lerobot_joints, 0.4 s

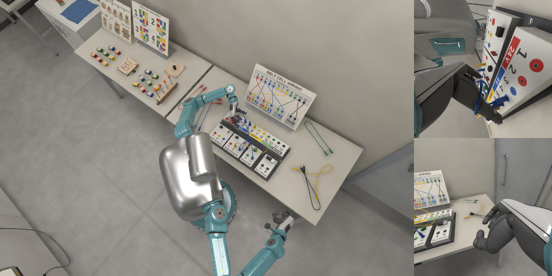R joints 70 111 -72 131 126 -27 18, 380 -321 1059, 6 71 -70, 100 -8 0, 9, tips 17 30 106, 18 64 108, 6 44 74. L joints 29 55 -13 90 114 -94 -141, 440 306 930, 47 -55 -69, 76 65 1, 71, tips 15 12 123, 15 -104 124, 7 -43 75. Torso joints 298. Base. Camera 134 -380 2387, 3 41 -91, 93 -35 -13
{"right_j1.pos": 70.0, "right_j2.pos": 110.9, "right_j3.pos": -71.9, "right_j4.pos": 130.6, "right_j5.pos": 125.6, "right_j6.pos": -27.1, "right_j7.pos": 18.3, "right_grip.pos": 9, "right_thumb_x.pos": 17.4, "right_thumb_y.pos": 29.8, "right_thumb_z.pos": 106.4, "right_index_x.pos": 17.6, "right_index_y.pos": 64.1, "right_index_z.pos": 107.7, "right_middle_x.pos": 6.3, "right_middle_y.pos": 43.7, "right_middle_z.pos": 74.4, "left_j1.pos": 28.8, "left_j2.pos": 55.2, "left_j3.pos": -13.1, "left_j4.pos": 90.1, "left_j5.pos": 113.5, "left_j6.pos": -94.3, "left_j7.pos": -140.6, "left_grip.pos": 74, "left_thumb_x.pos": 15.3, "left_thumb_y.pos": 12.0, "left_thumb_z.pos": 123.1, "left_index_x.pos": 15.5, "left_index_y.pos": -104.5, "left_index_z.pos": 124.2, "left_middle_x.pos": 6.6, "left_middle_y.pos": -43.3, "left_middle_z.pos": 74.7, "t1.pos": 298.3, "forward.pos": 0.0, "left.pos": 0.0, "turn_left.pos": 0.0}

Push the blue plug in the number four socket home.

{"right_j1.pos": 69.9, "right_j2.pos": 111.0, "right_j3.pos": -71.9, "right_j4.pos": 130.6, "right_j5.pos": 125.6, "right_j6.pos": -27.1, "right_j7.pos": 18.4, "right_grip.pos": 9, "right_thumb_x.pos": 17.4, "right_thumb_y.pos": 30.2, "right_thumb_z.pos": 106.0, "right_index_x.pos": 17.6, "right_index_y.pos": 63.8, "right_index_z.pos": 107.1, "right_middle_x.pos": 5.5, "right_middle_y.pos": 43.8, "right_middle_z.pos": 74.2, "left_j1.pos": 31.3, "left_j2.pos": 57.4, "left_j3.pos": -16.1, "left_j4.pos": 92.8, "left_j5.pos": 111.3, "left_j6.pos": -96.9, "left_j7.pos": -133.0, "left_grip.pos": 74, "left_thumb_x.pos": 15.7, "left_thumb_y.pos": 11.6, "left_thumb_z.pos": 123.6, "left_index_x.pos": 15.5, "left_index_y.pos": -105.6, "left_index_z.pos": 124.1, "left_middle_x.pos": 6.6, "left_middle_y.pos": -43.3, "left_middle_z.pos": 74.8, "t1.pos": 298.3, "forward.pos": 0.0, "left.pos": 0.0, "turn_left.pos": 0.0}
